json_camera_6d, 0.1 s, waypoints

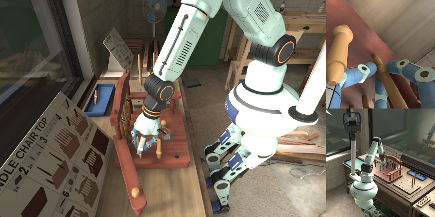R -83 146 685, -28 84 46, -88 -4 -47, 18, tips 0 -16 146, 17 9 147, -14 8 147. Base. Camera 633, 1 -79 -61
{"arm": {"position": [-0.083, 0.146, 0.685], "rotation": [0.380, 0.538, -0.752, -0.880, -0.039, -0.473], "gripper": 0.018, "thumb": [0.000, -0.016, 0.146], "index": [0.017, 0.009, 0.147], "middle": [-0.014, 0.008, 0.147]}, "base": [0.000, 0.000, 0.000]}

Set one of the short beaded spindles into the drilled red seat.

{"arm": {"position": [-0.082, 0.154, 0.692], "rotation": [0.380, 0.538, -0.752, -0.880, -0.039, -0.473], "gripper": 0.004, "thumb": [0.000, -0.013, 0.145], "index": [0.010, 0.006, 0.144], "middle": [-0.007, 0.006, 0.144]}, "base": [0.000, 0.000, 0.000]}
